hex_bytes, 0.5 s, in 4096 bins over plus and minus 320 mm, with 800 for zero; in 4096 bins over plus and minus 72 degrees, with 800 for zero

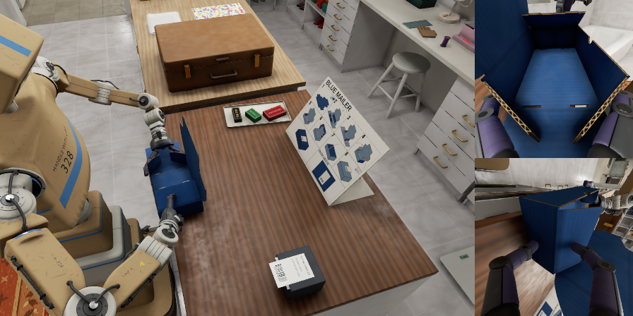R -200 932 602, -2 56 83, -20 -82 54, 54, tips 0 -34 146, 0 36 147. L -262 977 813, 33 38 -86, -93 0 -36, 126, tips 0 89 135, 0 -87 138. Base. Camera 1865, 0 75 67, 100 -1 0

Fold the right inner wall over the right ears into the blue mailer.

8257F5889A9080374AB798008337F68007D07F57FF8007FE800800800000800800800800800800800800800
